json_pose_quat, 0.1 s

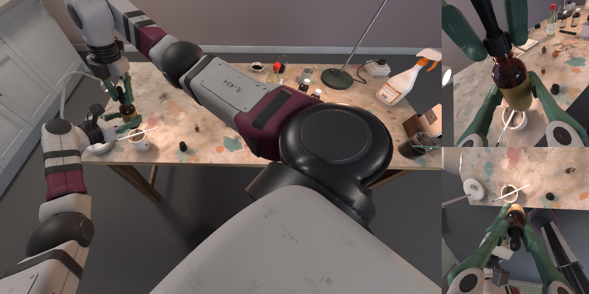R 605 -120 299, 0 15 -99, -86 -50 -8, 26. L 606 -112 219, 25 -90 -37, -97 -25 -3, 43. Camera 100 -48 674, 38 -37 -85, -69 -72 0
{"right": {"position": [0.605, -0.120, 0.299], "rotation": [0.066, -0.867, 0.493, 0.037], "gripper": 0.026}, "left": {"position": [0.606, -0.112, 0.219], "rotation": [0.333, 0.648, -0.513, 0.454], "gripper": 0.043}}

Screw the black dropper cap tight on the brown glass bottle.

{"right": {"position": [0.605, -0.120, 0.298], "rotation": [0.058, -0.734, 0.674, 0.052], "gripper": 0.020}, "left": {"rotation": [0.333, 0.648, -0.512, 0.454], "gripper": 0.033}}
